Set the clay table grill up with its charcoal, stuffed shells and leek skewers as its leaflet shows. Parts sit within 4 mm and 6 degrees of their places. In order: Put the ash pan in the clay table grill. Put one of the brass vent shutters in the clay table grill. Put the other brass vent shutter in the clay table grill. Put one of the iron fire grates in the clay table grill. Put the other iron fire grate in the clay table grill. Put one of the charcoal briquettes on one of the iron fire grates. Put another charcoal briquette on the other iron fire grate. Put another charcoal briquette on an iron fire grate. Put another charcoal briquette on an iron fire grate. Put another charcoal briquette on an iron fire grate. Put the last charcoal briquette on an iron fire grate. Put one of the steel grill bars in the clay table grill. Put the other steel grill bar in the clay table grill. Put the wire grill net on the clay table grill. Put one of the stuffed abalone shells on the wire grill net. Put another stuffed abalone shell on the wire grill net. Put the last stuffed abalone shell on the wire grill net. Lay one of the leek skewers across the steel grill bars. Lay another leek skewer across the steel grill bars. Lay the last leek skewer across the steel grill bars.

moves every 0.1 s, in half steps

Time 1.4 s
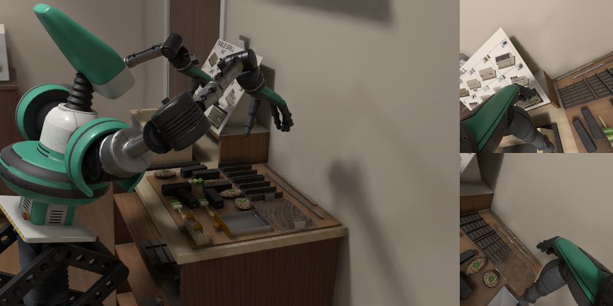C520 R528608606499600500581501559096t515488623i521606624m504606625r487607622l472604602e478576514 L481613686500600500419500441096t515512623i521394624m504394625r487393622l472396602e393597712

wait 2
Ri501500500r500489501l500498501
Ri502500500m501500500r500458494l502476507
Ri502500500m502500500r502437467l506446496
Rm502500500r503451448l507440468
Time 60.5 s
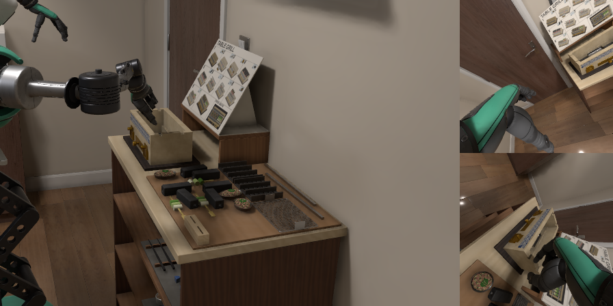C520 R441627678553584508463515592011t515528624i515565626m506544574r490540566l478539560e425577570 L329580782500600500415500447096t515512623i521394624m504394625r487393622l472396602e244568731

B519507501
L505504507500500500500 B526510501
B533513502
B537514501
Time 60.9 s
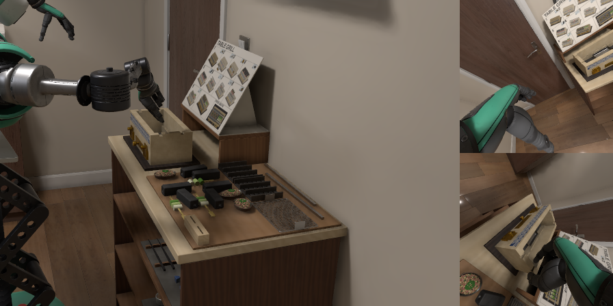C520 R447627687553584508462515591011t515528624i515565626m506544574r490540566l478539560e432577578 L335580791500600500415500447096t515512623i521394624m504394625r487393622l472396602e250568739

B540516502
B542517501
B543517502
B542516502
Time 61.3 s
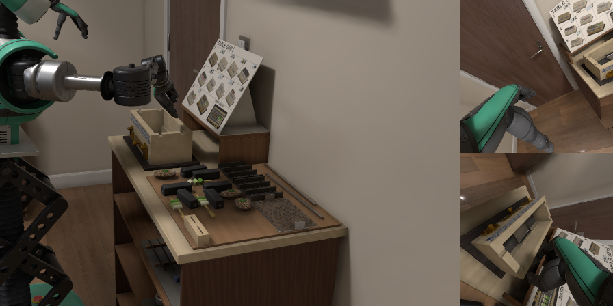C520 R458627702553584508462515591011t515528624i515565626m506544574r490540566l478539560e443577593 L345580805500600500415500447096t515512623i521394624m504394625r487393622l472396602e260568753

B539515502
R499498498 B535514501
B530511501
B523509501
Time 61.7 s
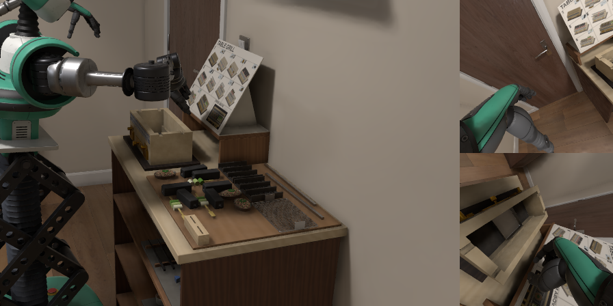C520 R467627715553585508462515591011t515528624i515565626m506544574r490540566l478539560e452577605 L354581818500600500415500447096t515512623i521394624m504394625r487393622l472396602e269568765

B514505501
B506503500
hold
hold
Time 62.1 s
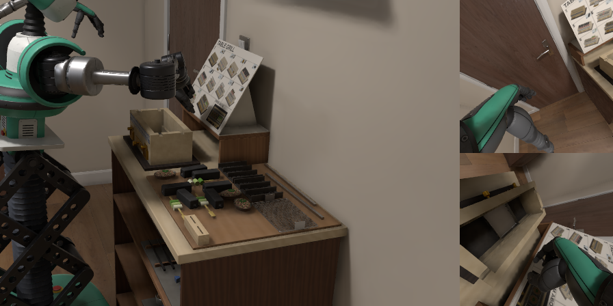C520 R469627718553585508462515591011t515528624i515565626m506544574r490540566l478539560e454577609 L356581821500600500416500446096t515512623i521394624m504394625r487393622l472396602e271568768

hold
hold
hold
hold
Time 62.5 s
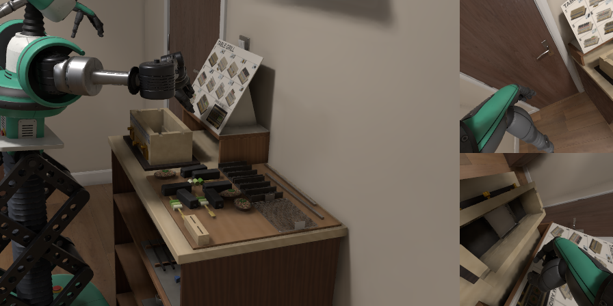C520 R469627718553585508462515591011t515528624i515565626m506544574r490540566l478539560e454577609 L356581821500600500416500446096t515512623i521394624m504394625r487393622l472396602e271568768

hold
R507500484t500497500i500503500
R517502467t500491500i500509500
R536508440500498504500t500486500i500514500
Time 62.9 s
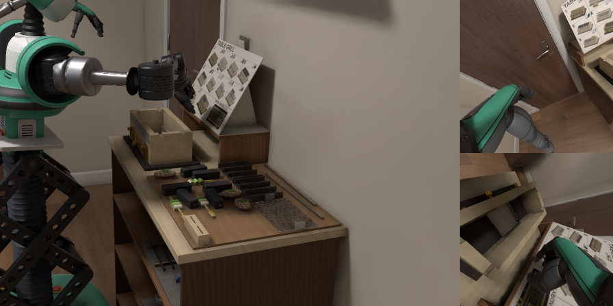C520 R470627715553585508462515591016t515525624i515569626m506544574r490540566l478539560e454577606 L356581821500600500416500446096t515512623i521394624m504394625r487393622l472396602e271568768

R549512418498496512500t500485500i500515500
R557518400497496519500
R559522394494496524500t500494500
R557530395494496528500
